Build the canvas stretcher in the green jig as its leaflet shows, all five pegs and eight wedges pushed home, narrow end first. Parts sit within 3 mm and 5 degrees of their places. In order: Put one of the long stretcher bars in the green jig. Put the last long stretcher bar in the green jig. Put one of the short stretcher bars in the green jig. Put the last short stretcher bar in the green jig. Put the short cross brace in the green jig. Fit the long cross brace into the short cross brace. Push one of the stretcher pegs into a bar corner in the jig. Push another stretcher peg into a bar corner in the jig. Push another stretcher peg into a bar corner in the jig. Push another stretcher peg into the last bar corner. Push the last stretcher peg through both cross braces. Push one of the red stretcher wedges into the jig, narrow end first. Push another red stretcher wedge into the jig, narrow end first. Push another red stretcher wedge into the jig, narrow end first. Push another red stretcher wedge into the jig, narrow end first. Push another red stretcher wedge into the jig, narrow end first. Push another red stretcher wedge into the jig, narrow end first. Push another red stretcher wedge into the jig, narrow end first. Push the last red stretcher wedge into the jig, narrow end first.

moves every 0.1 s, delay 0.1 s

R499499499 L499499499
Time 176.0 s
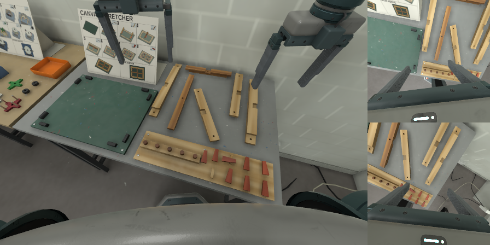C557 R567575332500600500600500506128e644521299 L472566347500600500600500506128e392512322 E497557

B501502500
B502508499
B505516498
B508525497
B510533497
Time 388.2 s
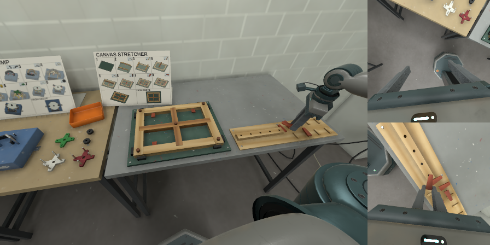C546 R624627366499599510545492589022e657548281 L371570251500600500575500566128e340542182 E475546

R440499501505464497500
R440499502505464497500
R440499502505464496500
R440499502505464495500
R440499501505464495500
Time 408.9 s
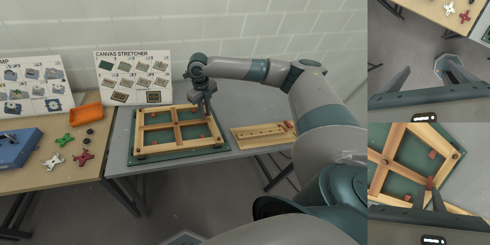C546 R524627384523597503579480558022e591561360 L371569250500600500575500566128e341542182 E475546

R431498504493467496500
R431498504493467496500
R431498503492467496500e420495508
R431499503491467495500e419487502 Le500497500
R431499504491467495500e418487497
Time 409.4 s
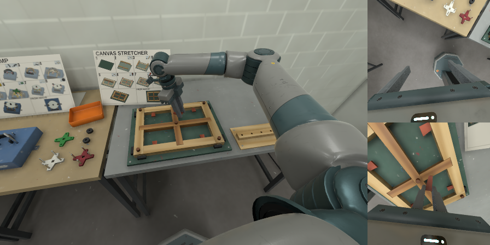C546 R494626386528596504539485591022e559555367 L371568250500600500575500566128e341541182 E475546

R433499504492468496500e420490492
R439507503492471496500
R448514503493475497500
R466522502496483498500
R483525501498491500500
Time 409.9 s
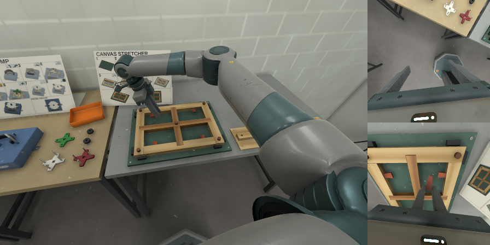C546 R466628387534594504495498600022e526554364 L372569250500600500575500566128e341541182 E475546

R496519501500496501500
R501510500
hold
R501500499
hold
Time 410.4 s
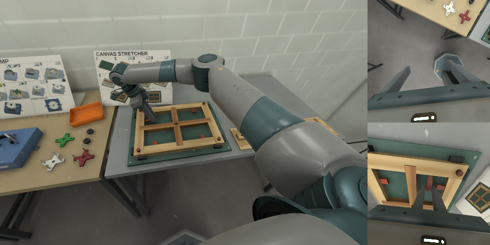C546 R461636388533594506486499599022e521558362 L372569250500600500575500566128e341541182 E475546

hold
hold
R502499500
R503499500
hold
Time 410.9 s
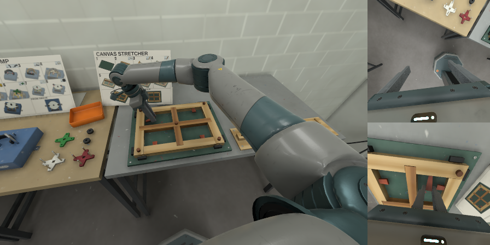C546 R461636388533594506486499599022e521558362 L372569250500600500575500566128e341541182 E475546

hold
R502499500
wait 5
R497499499500500499500
R493499499
R493498499
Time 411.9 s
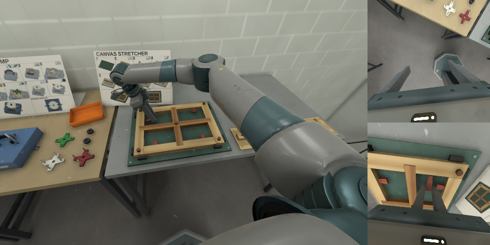C546 R461636388533594506486499599022e521558362 L372569250500600500575500566128e341541182 E475546

R496496500
R499495500
R500495500500500501500
R500498499500501503500
R500499499500501505500
